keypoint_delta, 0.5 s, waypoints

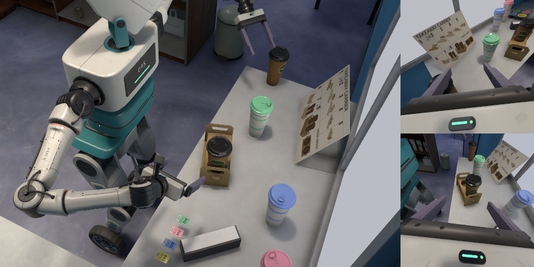R 0 1084 747, 42 58 70, 86 0 -51, 128. L 323 1090 1400, 40 57 -71, -87 0 -49, 100. Base. Camera 1334, 4 77 64, 100 -5 0

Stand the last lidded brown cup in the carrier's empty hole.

R500500500 L519556572576499510527498571 B500500500
